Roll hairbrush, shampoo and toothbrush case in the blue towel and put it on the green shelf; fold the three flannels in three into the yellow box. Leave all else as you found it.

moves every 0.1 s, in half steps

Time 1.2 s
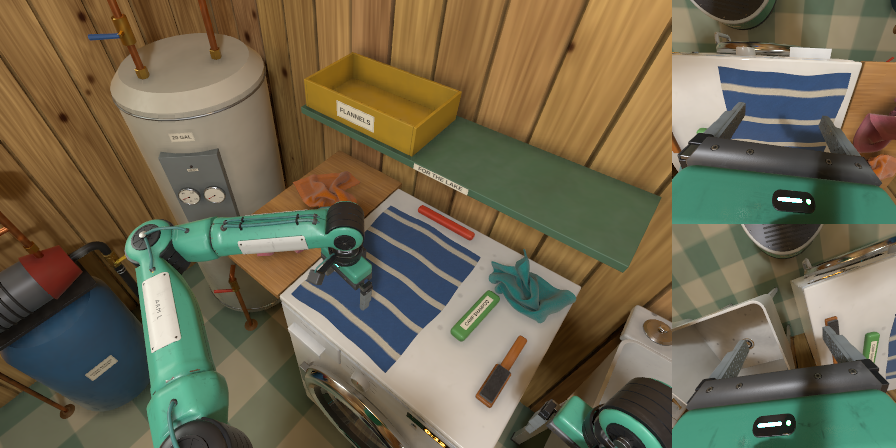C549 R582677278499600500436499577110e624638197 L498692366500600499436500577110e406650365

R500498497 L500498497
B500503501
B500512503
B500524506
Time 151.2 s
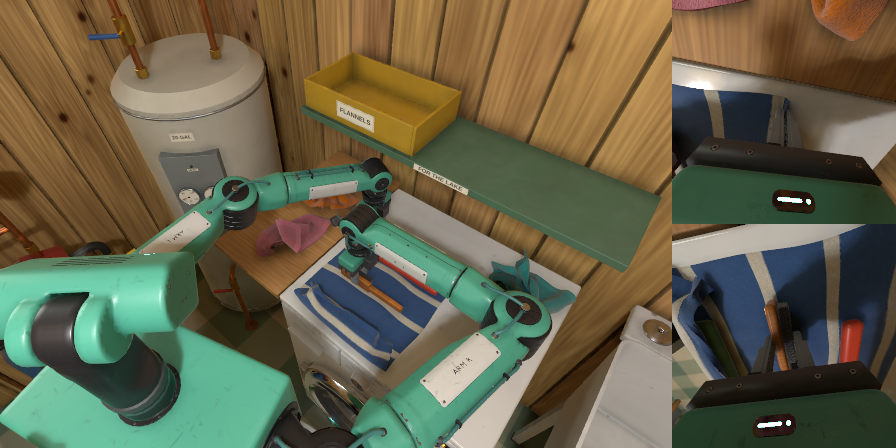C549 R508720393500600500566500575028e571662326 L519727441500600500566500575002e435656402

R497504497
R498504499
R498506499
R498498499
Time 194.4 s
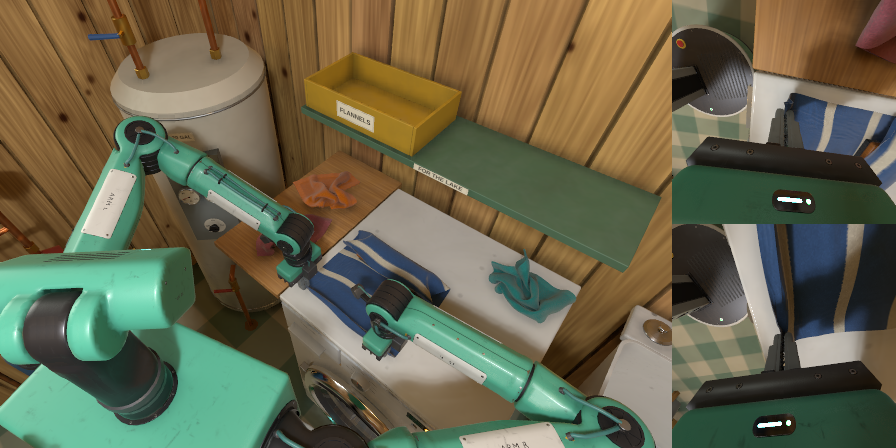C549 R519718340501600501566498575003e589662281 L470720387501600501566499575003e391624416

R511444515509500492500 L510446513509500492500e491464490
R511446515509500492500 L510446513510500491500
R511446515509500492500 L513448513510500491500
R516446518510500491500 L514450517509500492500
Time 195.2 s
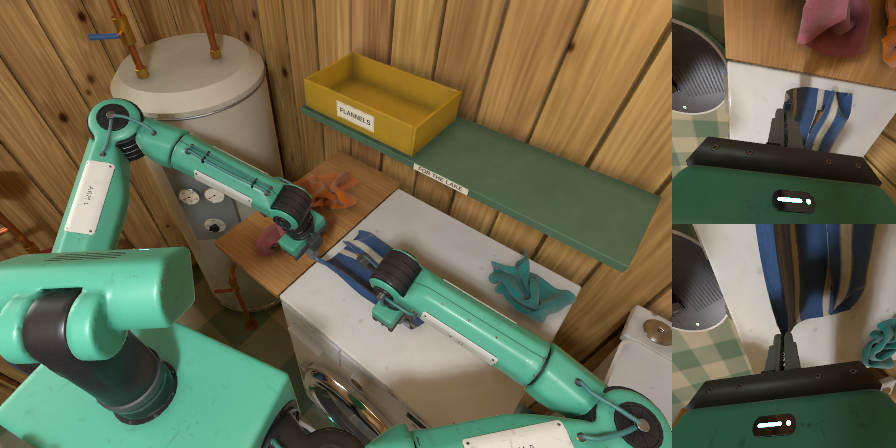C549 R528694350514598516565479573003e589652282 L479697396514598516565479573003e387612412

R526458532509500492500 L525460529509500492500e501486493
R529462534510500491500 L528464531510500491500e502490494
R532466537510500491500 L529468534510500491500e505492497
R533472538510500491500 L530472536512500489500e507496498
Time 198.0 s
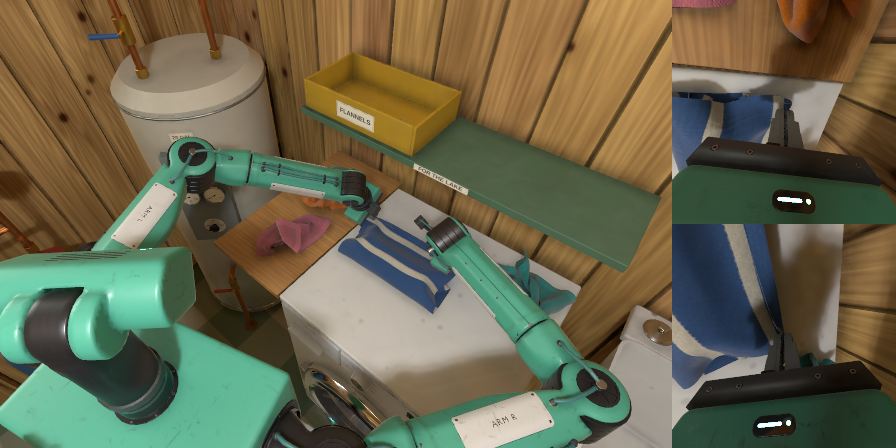C549 R572715400531589534559454567003e586660294 L520717443530589534559454567002e415635412

R489550488482500516500 L489548488482500516500
R486534488487500513500 L487536487487500513500
R487520487491500508500 L487522487491500508500
R492508491
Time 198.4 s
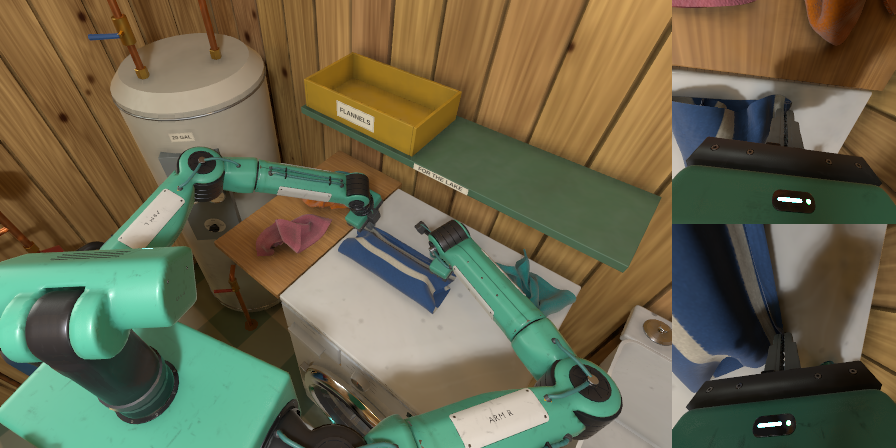C549 R570722398523594525562466570003e586663296 L518724440522594526562466570002e418642412

R495500496 L494500498499500502500
hold
hold
hold
R502498501 L500498503
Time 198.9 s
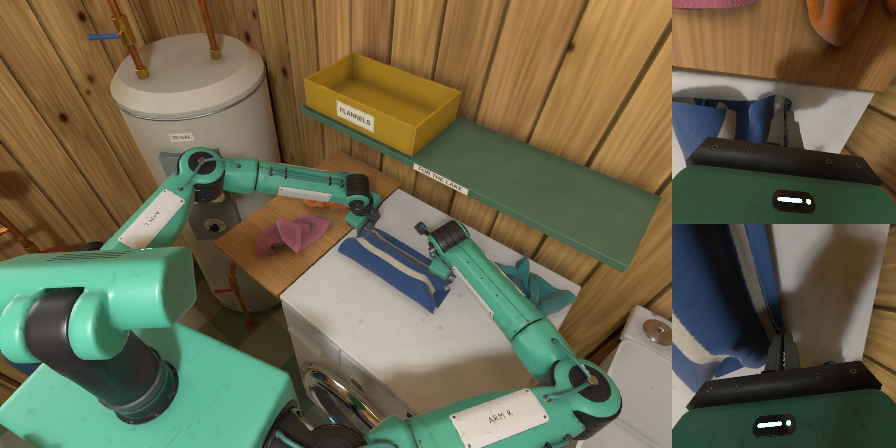C549 R570723398523594525562466570003e586663296 L518724441522594526563466570002e418642412

R503498505 L503498505
R504498508 L506498508
R505498509 L506498508
R508498509 L507498511
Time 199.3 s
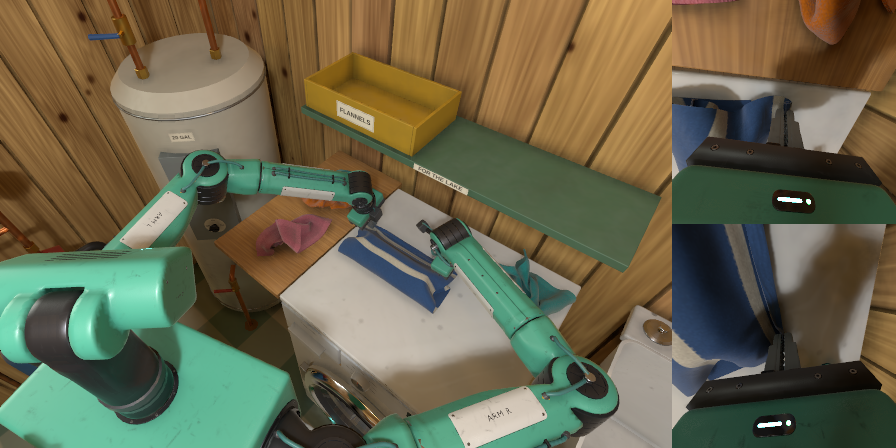C549 R572723400523594525562466570003e585663297 L520724443522594526562466570002e419644411

R508498509 L508500509
R504498508 L505500507
R503498505 L502498504
Le509500495
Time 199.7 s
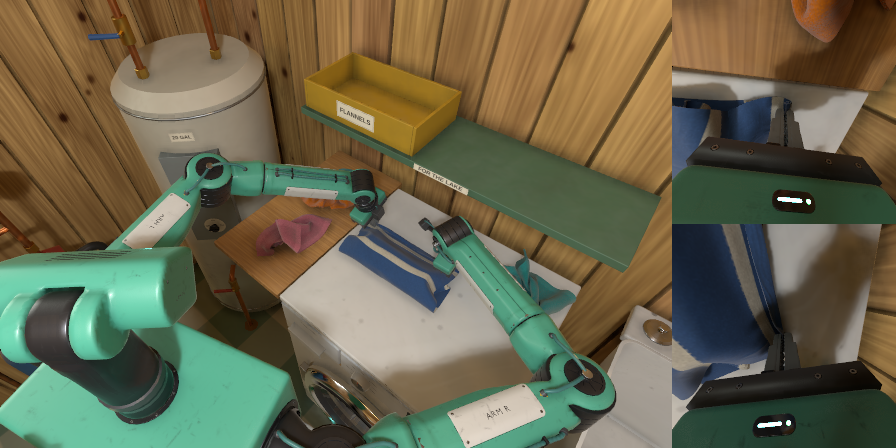C549 R573723401523594525562466570003e585663299 L521724444522594526562466570002e421645410

hold
hold
L498498499498500499500
hold
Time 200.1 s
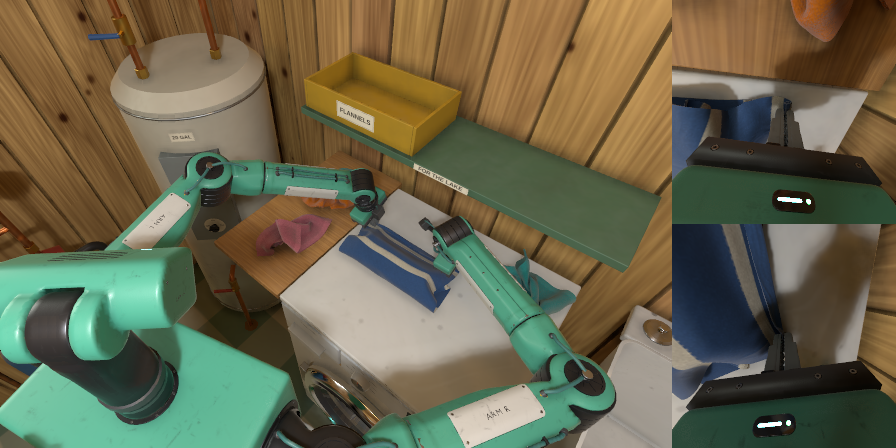C549 R573723401523594525562466570003e585664298 L522724444523594525562466571002e422644410

R497498500500500500527 L496498499500500500527
hold
hold
hold
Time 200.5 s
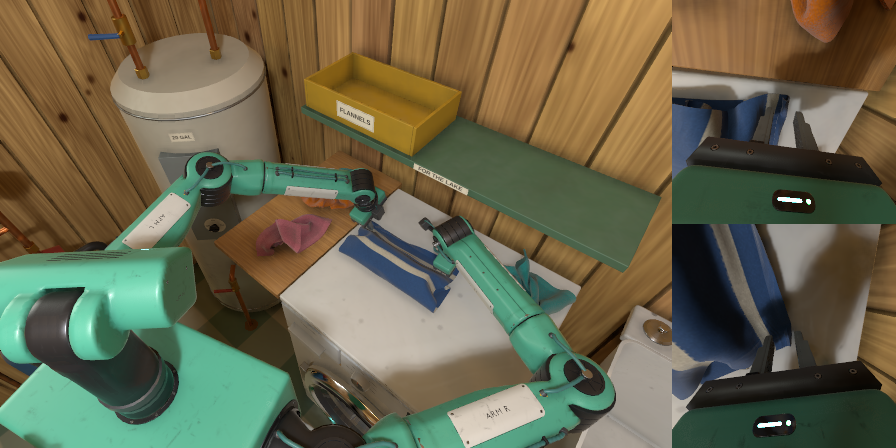C549 R573723401523594525562466570030e585664299 L521724444522594525562466571029e422644410

hold
hold
R498486496507500495500 L496484499505500494500
R498472493515498489509 L492470501512500489500
R492454491518498484500 L476456504512500489500
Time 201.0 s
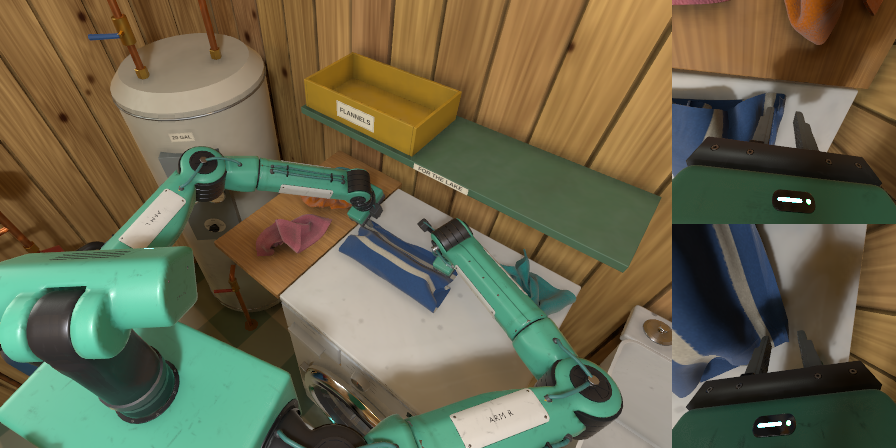C549 R573721401526592530561460569040e586663296 L521721445526592529561461569029e419641411

R485444490518500484514 L462452502510500491508
R469446490515500489500 L441456495
R456452487508500494515 L425464487499500502504e435462516
R444460490500500500500 L418468483492500506500e434466513
